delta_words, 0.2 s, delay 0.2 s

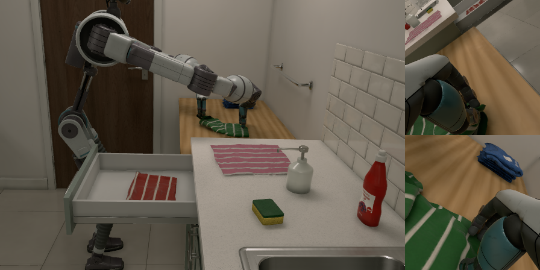R 273 675 2167, 0 100 2, 1 -2 100, 46, tips 22 25 153, 29 91 154, 6 91 154. L 19 627 2178, 0 100 -3, -5 3 100, 0, tips 22 -51 151, 29 -70 154, 6 -67 153. Base. Camera 1503, 2 33 94, 100 -5 0

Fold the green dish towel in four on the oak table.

R down 8 tipaway 0t500500500m500500500 L right 0t501494498i500506498m500500500 B500500500
